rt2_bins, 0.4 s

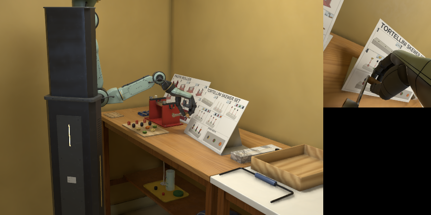R 293 -494 979, 3 -17 -98, 28 -94 18, 13, tips 20 39 148, 31 70 150, 9 71 150, -13 52 67. Base. Camera -1865 -843 1523, 95 22 -23, 23 -97 1

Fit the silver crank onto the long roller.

0 198 156 138 114 132 171 255 128 128 128 128 128 128 128 128 128 128 128 128 128 128 128
